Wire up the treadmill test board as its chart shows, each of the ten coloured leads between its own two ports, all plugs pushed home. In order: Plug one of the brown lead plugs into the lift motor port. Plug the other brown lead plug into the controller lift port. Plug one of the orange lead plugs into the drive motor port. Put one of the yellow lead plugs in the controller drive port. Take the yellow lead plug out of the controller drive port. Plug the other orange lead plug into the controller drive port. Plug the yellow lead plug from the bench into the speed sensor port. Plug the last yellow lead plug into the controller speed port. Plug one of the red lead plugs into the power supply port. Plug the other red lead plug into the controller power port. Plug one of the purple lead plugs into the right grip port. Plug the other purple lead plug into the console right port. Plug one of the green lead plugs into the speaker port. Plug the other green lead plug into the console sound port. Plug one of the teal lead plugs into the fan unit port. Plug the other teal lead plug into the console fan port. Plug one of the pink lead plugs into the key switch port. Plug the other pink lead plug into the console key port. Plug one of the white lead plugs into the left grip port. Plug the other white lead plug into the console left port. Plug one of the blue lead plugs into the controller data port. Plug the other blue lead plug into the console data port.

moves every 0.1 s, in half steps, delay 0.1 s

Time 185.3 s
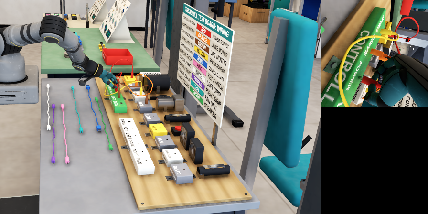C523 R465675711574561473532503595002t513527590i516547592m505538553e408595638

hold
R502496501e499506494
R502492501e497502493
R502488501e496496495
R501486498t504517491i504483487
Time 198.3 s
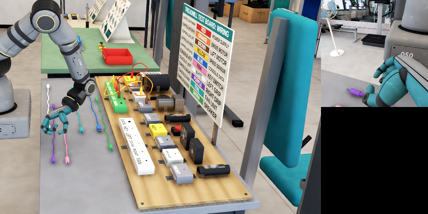C523 R421675577514572432402501481010t514523590i515555591m505536562e416575586

R496518495
R498504499500500500500
R500500500
hold
hold
R502508489
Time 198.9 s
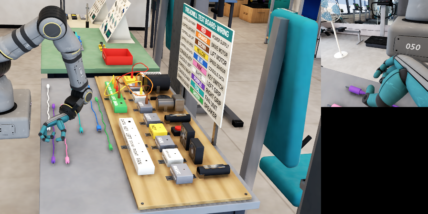C523 R419680576515571431402500479010t514523590i515555591m505536562e419579588

R505516477
R510530461
R513540449
R513546449
R510546454
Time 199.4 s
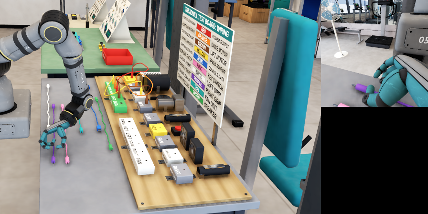C523 R421685570515571431402500479010t514523590i515555591m505536562e421582586

R508536469
R504526479t500502500i500497500
R503516492t500505500i500495500
R500510496
Ri500495500
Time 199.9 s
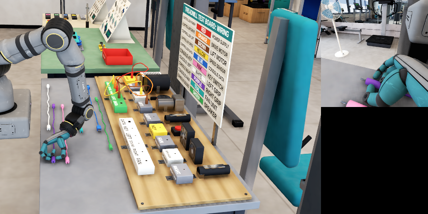C523 R422691564515571431402500479007t514525590i515553592m505536561e424587584

Rt500498500i501495500
Rt500497500i501495500
Rt500502499i501497498m500500502
R503504499t501513494i502490493m500500499
Rt502521489i503485488m500500498
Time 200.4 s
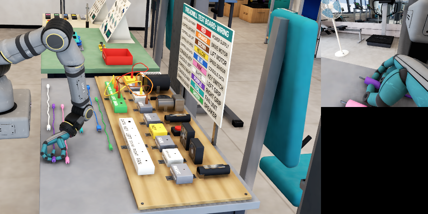C523 R422692564515571431402500479004t515525590i516547591m505536560e424587584

Rt503521487i504484488m500500498
Rt503522487i504482488m500500498
Rm500500498
R501500498i504482487m500500498
R501492498m500500498
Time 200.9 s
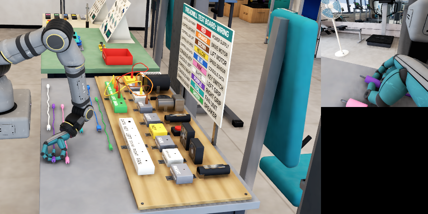C523 R422692564515571431402500479001t515528590i515548591m506537557e424587584

R500480500
R500464500t502519489i504482487m500500498
R500452500t502515492i503486491m500500498
R500452500t501510495i502489494m500500498
R500460500t501509496i502491495m500501498
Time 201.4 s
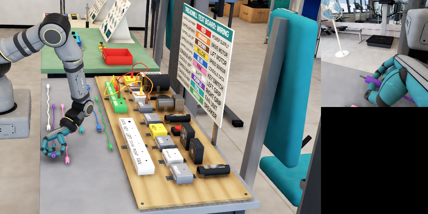C523 R422686564515571431402500479001t515528590i515548591m506537554e422583583

R500476500
R501488498
hold
hold
hold
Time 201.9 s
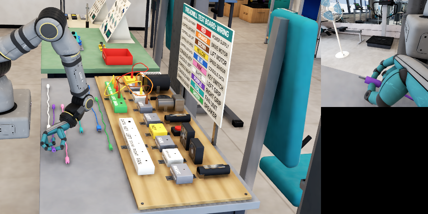C523 R422682564515571431402500479002t514528590i517548592m506538552e419579583

R506484499502506501500
R514464497506514502500
R526432493512528503500
R538406488518540502500
R549388486524554499500t503511495i500490494
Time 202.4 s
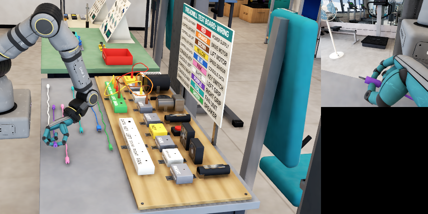C523 R424677564510573432401500485002t514528590i517548592m506538552e416576582

R558380482529564495500t504513493i501488492
R570388478534570488500t504515491i501486490
R581400473535572482500t503517490i502484489
R593418469536570473500t503519489i504483488
R604434466533568466500t502521487i504481486
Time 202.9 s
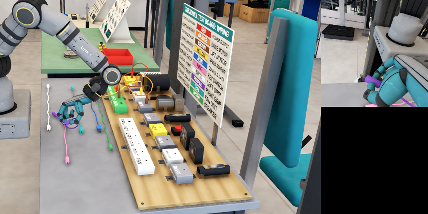C523 R437653561486587453406504534002t516528590i516547591m506538552e406568575

R609448465533566459500
R614458465531564454500
R615468468530562448500t503520488
R615478475530560445500
R615490482526558443500
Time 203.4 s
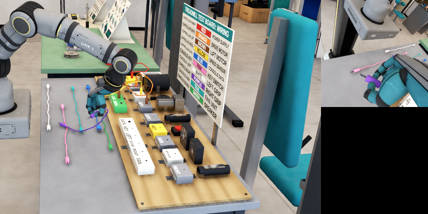C523 R460643555499598479435516575001t516529590i516548591m506538552e407573566

R615498487526556440500
R614504491522556438500
R614508496522554436500
R612510499519556436500
R613512500517556435500e476504471
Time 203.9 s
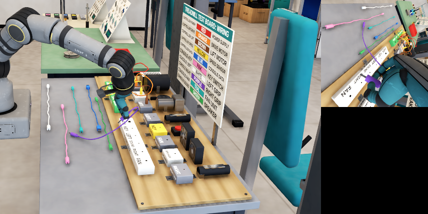C523 R485643554535593490477519596001t516529590i516548591m506538552e406576559

R614514503514558436500
R617516502512558436500
R618518503508560439500
R620524505506558442500
R617542505504552453500
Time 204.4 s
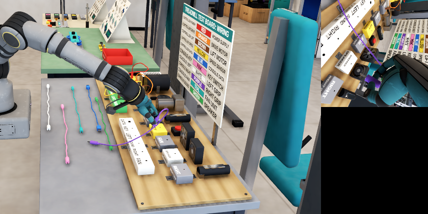C523 R510645554566572477524509597001t516529590i516547591m506538552e404579554

R610564505502542463500
R590592507500528477500
R570612506
R544616502
R527606495499502497500
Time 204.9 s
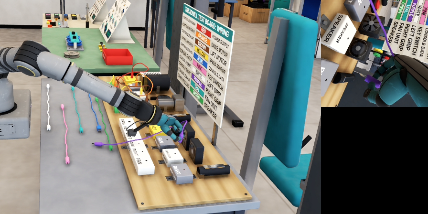C523 R530660554572558462546500589001t516529590i516547591m506538552e413598550

R515582484
R510554476e509560501
R510528466t501516491i503484489e508544503
R508512465t500512494i502488492m500500499e502528504
R506502468t500508496i502491495e507514507
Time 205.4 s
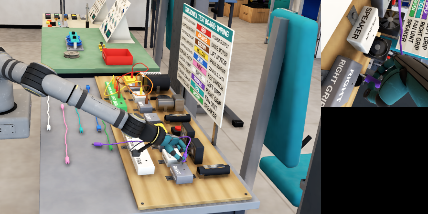C523 R534673551572557462547500588001t516529590i516547591m506538552e417614550

R504498479e504506505
R502498489m500500501
hold
hold
hold
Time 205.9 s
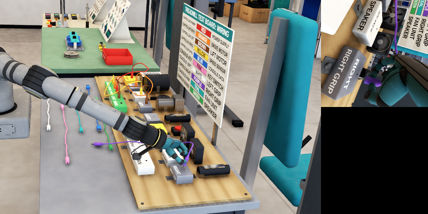C523 R534674546572557461547500588002t514528590i520547591m506538552e418616551

R508500503509500501500t503510495i497491494
R512502503515500502500
R512508503518500502500
R506512502513500501500
R497512501i501492495
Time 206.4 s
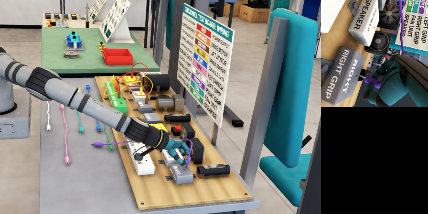C523 R536675547572561466547494588002t516528590i516547591m506538553e419618553

R491508499
R487506499t502511495i502491495
R486506496t503513494i503488494
Rt503515492i503486491
Rt503516491i504484489
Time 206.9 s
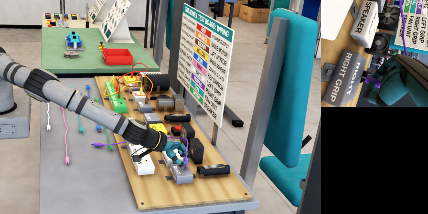C523 R535675547572561467547492588002t516528590i515548592m506538553e418619552

Rt502518490i504482487
Rt502520488i505480485
Rt502519488
hold
R502502501
R506498502
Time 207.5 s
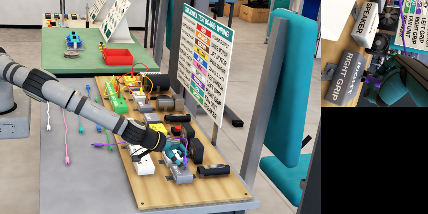C523 R534675546572561467547492588001t516529589i515549592m506538553e418619551

R512492503
R515486502
R514486504t502517489i505481486
R508490503t501513493i504485490m500500499
Rt500509496i503489493
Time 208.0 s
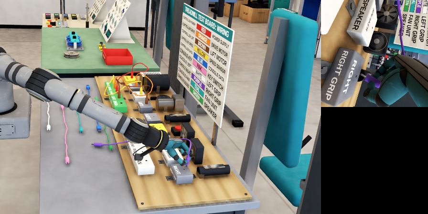C523 R536674547572562467547492588001t517529590i515548592m506538553e420619553

Rt499508497i502490494
R500498500
Rm500500501
hold
hold
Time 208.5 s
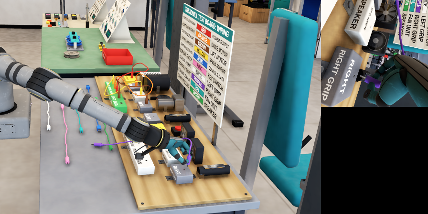C523 R536674547572562467547492588002t516528590i515548592m506538552e420619554

R494502498493502500500
R489506498487502499500
R485508498482500498500
R487512499484500499500
R491514499488500500500
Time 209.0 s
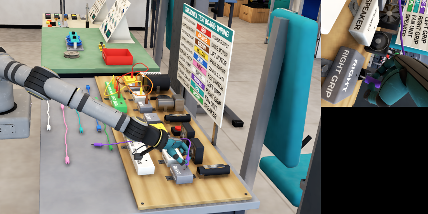C523 R535674547572560464548496588002t515528590i515548592m506538553e419617552

R496512500
R499510502
hold
Rt502510495i502489494
R500502500t502513493i503488492
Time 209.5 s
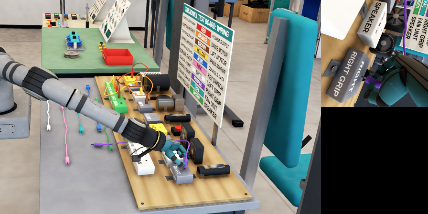C523 R534676546572557460548501588002t515528590i515548591m506538553e418617551

Rt503515492i503485490
Rt503516491i503484488
Rt503518489i504482487
Rt503520488i505481486
hold
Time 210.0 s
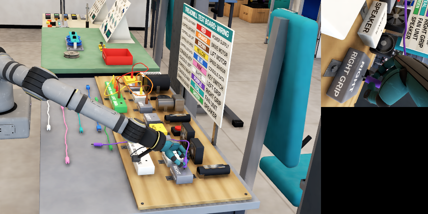C523 R534676546572557460548501588002t515528590i515548591m506538553e418617551

R499508502
R499514502
R497520501
R497524501
R497524501
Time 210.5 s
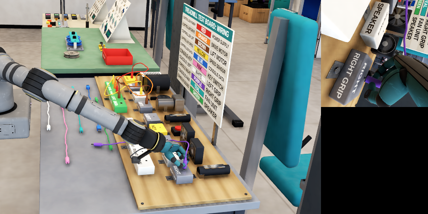C523 R534678546572557460548501588001t515529590i515548591m506538553e418618551

R498524499
R500520500
R500512500
R500504500
R500500500
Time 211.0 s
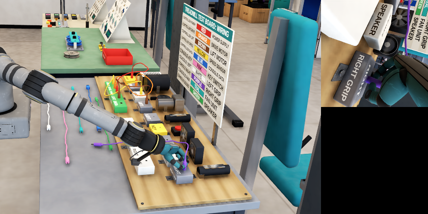C523 R534679546572557460548501588001t514529590i515548592m506538553e418620551

hold
R500500500
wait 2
R500498500t503514492i504485490
R500496500t501504498i501495498
Rt500499500i500501500
R500496500
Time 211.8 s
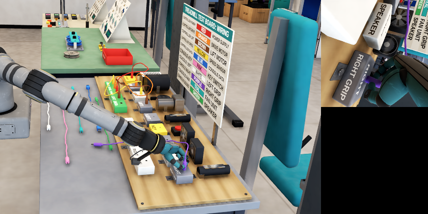C523 R534679546572557460547501588002t515528590i515548592m506538553e418619551

R493492503t500498500i500502500
R487484509t500498500i500502500
R479458511t499494499i499507499m500499502
R472428511t499495500m500499505
R462396504t499497501m500498506
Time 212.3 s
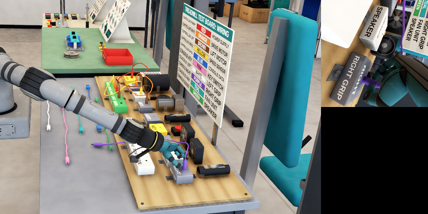C523 R532676547572557460548501588008t515525590i515552592m506538553e416616548

R450378497t500500501m500499506
R429376486m500500505
R414384479
R416408480
R432434483
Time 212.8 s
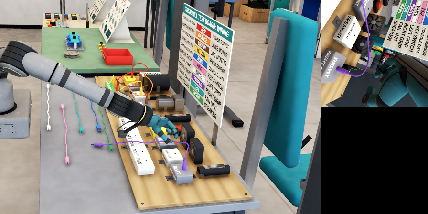C523 R520653546572557460548501588012t514522591i514557591m506536561e403594542

R460462492
hold
hold
hold
hold
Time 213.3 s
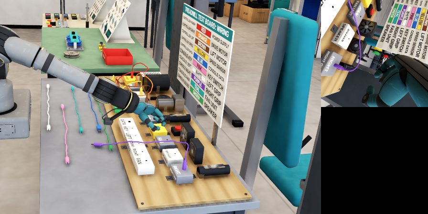C523 R512644544572557460547501588012t514522591i514557591m506537562e394586541

hold
R492498509505498508500
R482498522509498515500t500503499i500498500
R462496542519496533500t500501500
R446494560527496548500t500503499i500498499
R430492577532494562500t500499500i500500501
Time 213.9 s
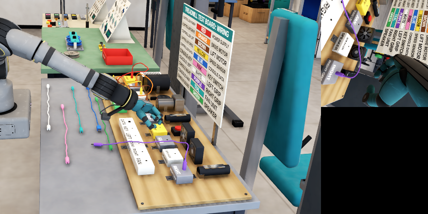C523 R508645548566567465546501589010t514524590i514556591m506537562e395582544

R420492589535494572500
R410496597538494576500i500501501
R405502603536494577500
R400512607534494573500
R400526610532492570500
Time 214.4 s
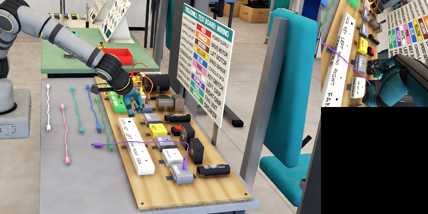C523 R489645568525596488542500591011t514523590i515556592m506537562e397569559

R407548602530492569500
R419570591528490567500
R437594569529492570500
R454612554529492570500
R468618539525494565500
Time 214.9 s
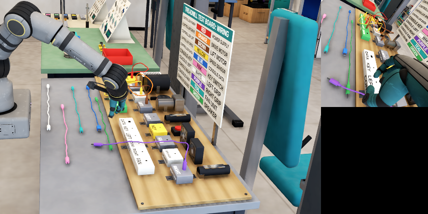C523 R470658587477597509536500593011t514523590i515556592m506537562e404572562

R476612530521494553500
R482590522514496537500
R485566516508498521500
R492538509504500509500
hold
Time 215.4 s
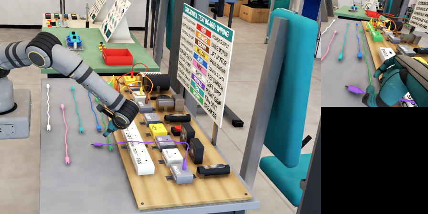C523 R464677593447583518533500594011t514523590i515556592m506537562e419594560

hold
hold
hold
R492508502
R481518507
R468534513
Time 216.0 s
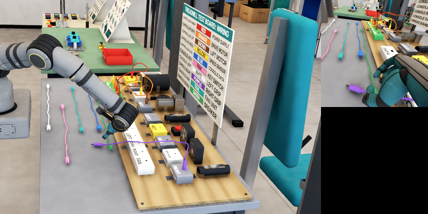C523 R463679593447583519533500594011t514523590i515556592m506537562e419595560

R459546517499498497500
R459552517
R465550514
R477540507
R488528504t500502500i500497499
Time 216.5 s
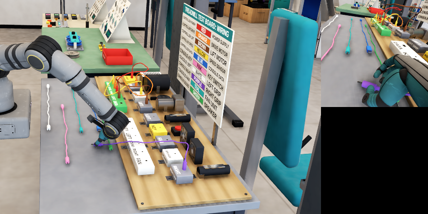C523 R456688596448583518533500595011t514523590i515556592m506537562e419596558

R494518501t500505500i500494499
R499510502
R500506500i500495500
Ri500496500
Rt500496500i500496500
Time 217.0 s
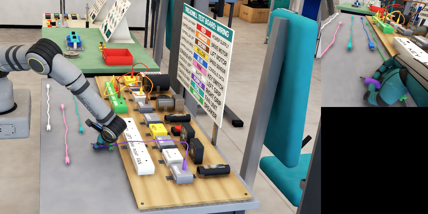C523 R455692597448583518533500595003t514527590i515550591m506537562e419598558

Rt501501499i501497499
Rt501511495i502490494m500500498
Rt502520489i503485489m500500497
Rt503520488i504483487
Rt503520488i504482488m500500497
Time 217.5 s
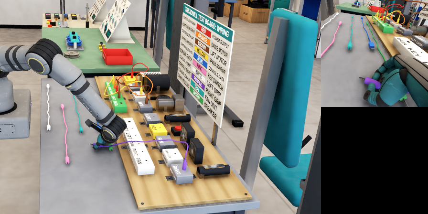C523 R455692597448583518533500595002t515527590i515548591m506537560e419598558

Rt502516491i503485491
R500498500t501512494i502489494m500500497
R500490500t501510495i502490494
R500478500m500500497
R500462500
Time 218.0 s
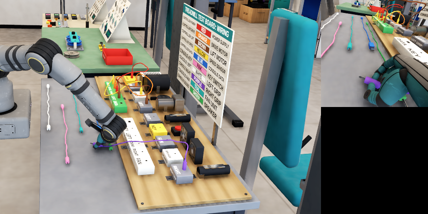C523 R455691597448583518533500595002t515528590i515548592m506537556e419598558

R500452500
R500452500m500501498
R500462500
R500476500500500500500
hold
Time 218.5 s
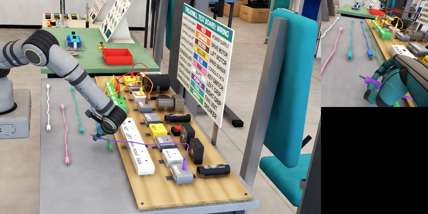C523 R455683596448584518533500595002t515528590i515548592m506538553e417592558

hold
hold
hold
R503490499494500494500
R505478496488500485500
R509458494476502471500
